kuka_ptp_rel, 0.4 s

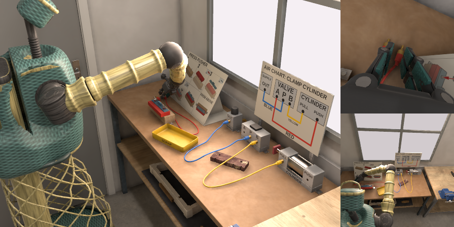R joints 108 9 47 90 -5 -23 97, 746 224 43, -7 70 -71, 100 10 0, 26. Torso joints 629. Camera -92 -1729 1109, 35 79 -49, 90 -43 -5

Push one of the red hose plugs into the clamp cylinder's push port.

PTP_REL {A1 -0.70, A2 -0.18, A3 -0.09, A4 -0.35, A5 0.02, A6 0.28, A7 -0.43}
